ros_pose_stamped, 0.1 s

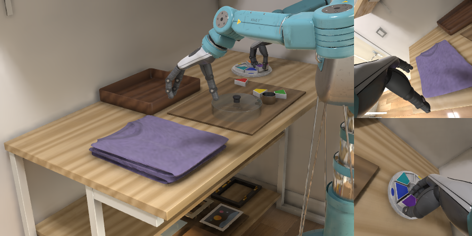R 418 -483 39, -7 6 -100, 80 -59 -9, 36, tips 15 20 124, 21 70 125, 4 71 125. L 430 390 234, 0 0 -100, -100 0 0, 96, tips 15 12 123, 21 -106 124, 4 -106 125. Base. Camera 55 1531 698, 32 -86 -40, -94 -33 -4
right_pose: {position: {x: 0.4175, y: -0.4829, z: 0.0395}, orientation: {x: -0.890, y: -0.453, z: 0.020, w: 0.042}}
right_gripper: {position: 0.0357}
right_thumb: {thumb_x: 0.0153, thumb_y: 0.0196, thumb_z: 0.1244}
right_index: {index_x: 0.0213, index_y: 0.0699, index_z: 0.1250}
right_middle: {middle_x: 0.0039, middle_y: 0.0706, middle_z: 0.1251}
left_pose: {position: {x: 0.4297, y: 0.3898, z: 0.2335}, orientation: {x: 0.707, y: -0.707, z: 0.000, w: 0.000}}
left_gripper: {position: 0.0960}
left_thumb: {thumb_x: 0.0152, thumb_y: 0.0120, thumb_z: 0.1231}
left_index: {index_x: 0.0212, index_y: -0.1057, index_z: 0.1242}
left_middle: {middle_x: 0.0041, middle_y: -0.1062, middle_z: 0.1253}
base: {forward: 0.0000, left: 0.0000, turn_left: 0.000}

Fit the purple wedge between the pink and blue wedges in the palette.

right_pose: {position: {x: 0.4183, y: -0.4828, z: 0.0357}, orientation: {x: -0.890, y: -0.453, z: 0.019, w: 0.041}}
right_gripper: {position: 0.0212}
right_thumb: {thumb_x: 0.0163, thumb_y: 0.0357, thumb_z: 0.1213}
right_index: {index_x: 0.0209, index_y: 0.0597, index_z: 0.1223}
right_middle: {middle_x: 0.0040, middle_y: 0.0644, middle_z: 0.1234}
base: {forward: 0.0001, left: 0.0002, turn_left: 0.000}
